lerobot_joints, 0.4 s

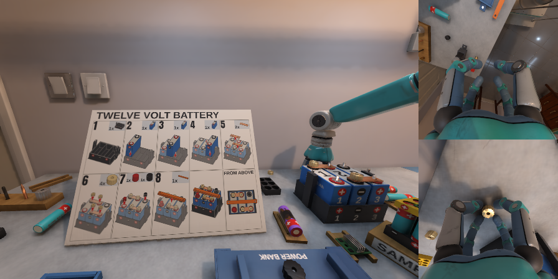R joints 65 75 -90 66 105 -62 -157, 474 -565 13, 0 0 -100, -93 37 0, 29, tips 0 -21 123, 21 0 123, 0 21 123, -22 0 123. L joints 90 85 -64 126 -68 94 -66, 348 300 284, 0 0 -100, -62 -79 0, 31, tips 0 23 123, 23 0 123, 0 -22 123, -23 0 123. Torso joints 438. Base. Head -20 14. Camera 164 -32 281, 91 -33 -25, -34 -94 0
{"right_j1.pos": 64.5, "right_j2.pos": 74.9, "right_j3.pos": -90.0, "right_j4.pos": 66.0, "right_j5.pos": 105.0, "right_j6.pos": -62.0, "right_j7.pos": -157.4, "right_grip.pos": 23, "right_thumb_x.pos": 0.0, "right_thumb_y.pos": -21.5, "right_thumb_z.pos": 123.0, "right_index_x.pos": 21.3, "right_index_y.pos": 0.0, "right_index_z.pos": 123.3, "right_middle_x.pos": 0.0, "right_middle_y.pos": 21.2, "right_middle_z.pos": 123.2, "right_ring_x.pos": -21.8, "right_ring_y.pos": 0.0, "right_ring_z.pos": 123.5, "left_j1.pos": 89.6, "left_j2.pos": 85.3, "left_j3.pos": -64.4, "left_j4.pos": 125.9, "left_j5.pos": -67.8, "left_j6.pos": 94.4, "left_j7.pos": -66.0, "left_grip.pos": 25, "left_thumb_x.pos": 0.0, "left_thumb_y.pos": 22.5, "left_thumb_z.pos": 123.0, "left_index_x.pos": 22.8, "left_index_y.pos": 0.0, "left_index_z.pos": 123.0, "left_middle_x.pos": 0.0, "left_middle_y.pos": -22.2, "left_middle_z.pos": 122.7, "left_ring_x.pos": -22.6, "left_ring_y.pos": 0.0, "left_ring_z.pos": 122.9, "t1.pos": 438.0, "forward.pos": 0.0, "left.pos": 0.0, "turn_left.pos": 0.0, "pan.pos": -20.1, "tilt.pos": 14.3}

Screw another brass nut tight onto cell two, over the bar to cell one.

{"right_j1.pos": 64.5, "right_j2.pos": 74.8, "right_j3.pos": -90.0, "right_j4.pos": 65.9, "right_j5.pos": 105.0, "right_j6.pos": -62.1, "right_j7.pos": -157.5, "right_grip.pos": 3, "right_thumb_x.pos": 0.0, "right_thumb_y.pos": -13.8, "right_thumb_z.pos": 123.0, "right_index_x.pos": 13.9, "right_index_y.pos": 0.0, "right_index_z.pos": 121.3, "right_middle_x.pos": 0.0, "right_middle_y.pos": 13.8, "right_middle_z.pos": 121.3, "right_ring_x.pos": -13.3, "right_ring_y.pos": 0.0, "right_ring_z.pos": 121.5, "left_j1.pos": 89.6, "left_j2.pos": 85.3, "left_j3.pos": -64.4, "left_j4.pos": 125.9, "left_j5.pos": -67.8, "left_j6.pos": 94.4, "left_j7.pos": -66.0, "left_grip.pos": 25, "left_thumb_x.pos": 0.0, "left_thumb_y.pos": 22.1, "left_thumb_z.pos": 123.0, "left_index_x.pos": 22.4, "left_index_y.pos": 0.0, "left_index_z.pos": 123.1, "left_middle_x.pos": 0.0, "left_middle_y.pos": -22.1, "left_middle_z.pos": 123.0, "left_ring_x.pos": -22.1, "left_ring_y.pos": 0.0, "left_ring_z.pos": 123.4, "t1.pos": 437.9, "forward.pos": 0.0, "left.pos": 0.0, "turn_left.pos": 0.0, "pan.pos": -20.0, "tilt.pos": 14.3}
